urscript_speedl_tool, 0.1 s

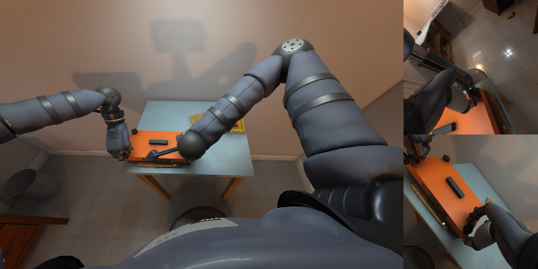R -66 486 248, 3 100 -7, -31 7 95, 34, tips 14 22 124, 24 71 125, 6 72 125, -10 41 61, -22 39 55. L -309 486 257, 0 100 7, -6 -7 100, 16, tips 16 -31 124, 24 -63 125, 6 -61 124, -10 -43 56, -22 -42 51. Base. Head -14 55. Camera 569, 0 82 57, 100 0 0

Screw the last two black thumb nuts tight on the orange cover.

speedl(in_tool([-0.001, -0.004, -0.002, 0.00, -0.01, -0.05]), a=5) # right
rq_move(163) # right
set_thumb([0.000, 0.000, 0.000]) # right
set_index([0.000, 0.000, 0.000]) # right
set_middle([0.000, 0.000, 0.000]) # right
set_ring([-0.005, 0.003, 0.009]) # right
set_little([0.000, 0.000, 0.000]) # right
speedl(in_tool([0.000, 0.000, 0.000, 0.00, 0.00, 0.00]), a=5) # left
rq_move(253) # left
set_thumb([0.000, 0.000, 0.000]) # left
set_index([0.000, 0.000, 0.000]) # left
set_middle([0.000, 0.000, 0.000]) # left
set_ring([0.000, 0.000, 0.000]) # left
set_little([0.000, 0.000, 0.000]) # left
set_base([0.000, 0.000, 0.00])
set_head([0.00, 0.00])
